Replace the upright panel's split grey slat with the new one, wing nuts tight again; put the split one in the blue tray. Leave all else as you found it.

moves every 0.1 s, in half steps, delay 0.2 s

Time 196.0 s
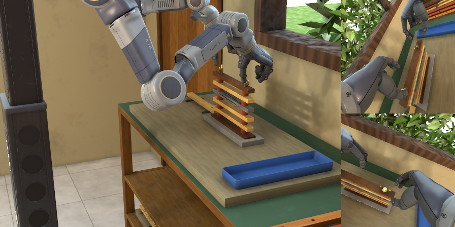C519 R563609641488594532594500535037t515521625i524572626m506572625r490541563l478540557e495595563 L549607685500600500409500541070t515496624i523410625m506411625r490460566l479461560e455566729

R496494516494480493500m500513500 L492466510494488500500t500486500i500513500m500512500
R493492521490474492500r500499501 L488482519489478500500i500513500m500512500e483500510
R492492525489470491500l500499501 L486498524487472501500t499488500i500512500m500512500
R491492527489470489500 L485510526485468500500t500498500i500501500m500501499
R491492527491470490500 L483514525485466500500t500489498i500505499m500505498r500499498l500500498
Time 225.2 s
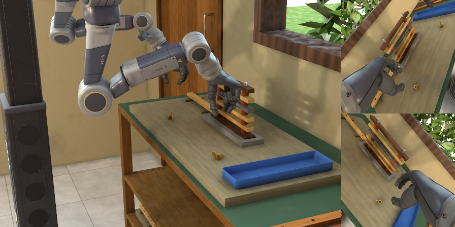C519 R537625615500600501576499565032t515523624i524570625m507570625r490540566l479539559e449604587 L502626704498600495403499523032t515476624i523430625m507430625r490460566l479460559e401582726

R528478531503514503500e610472402 L534478492500482500500
R532476537503514503500e605468444 L537480494500482500500
R542470550503518503500e613462478 L551476493500476500500
R553462565503524503500e620460513 L567468489499470502500
R559458572505524504500e613460540 L578464485497466501500
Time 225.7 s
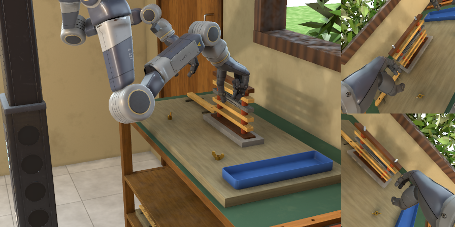C519 R545617625498600502583501556032t515523624i524570625m507570625r490540566l479539559e476601556 L512619703499600495400499507032t515476624i523430625m507430625r490460566l479460559e411583728

R557460571505524504500e599458549 L580466485500464500500
R542468556504518502500 L577466486500466500500
R523478533503512499500 L571466486500468500500e593472495
R511488515 L553474487501474498500e570474494
R505492509500504500500 L532482491501484498500
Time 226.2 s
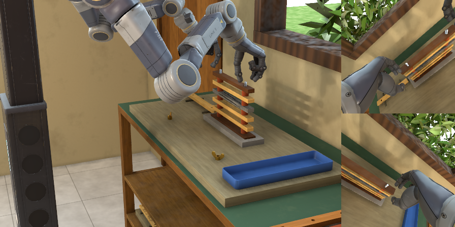C519 R560608642495600505592502538032t515523624i524570625m507570625r490540566l479539559e504589565 L533610699499600493403497476032t515476624i523430625m507430625r490460566l479460559e436580728

L515490495500492500500
R499498502 L508494497498496499500
L504496500
L503498499500498500500
hold
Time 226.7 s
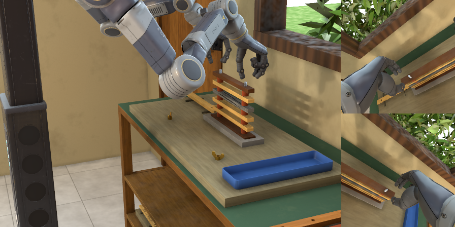C519 R561607644495600505593502535032t515523624i524570625m507570625r490540566l479539559e507587567 L540607698500600492406497465032t515476624i523430625m507430625r490460566l479460559e447576727

hold
hold
R498516499 L496516498
R498532499502500501500 L496532498
R498538499 L497538501
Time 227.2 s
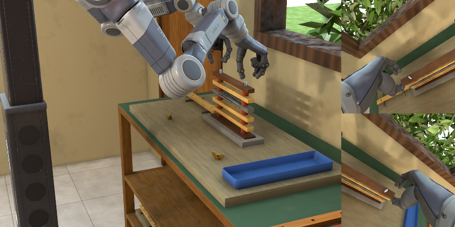C519 R561607644496600505593502536032t515523624i524570625m507570625r490540566l479539559e507587567 L541607698500600493407497464032t515476624i523430625m507430625r490460566l479460559e448576727

R498538499 L497538501501500498500
R498532499 L498532499
R498524499 L497524497
R498512499 L498512499
hold
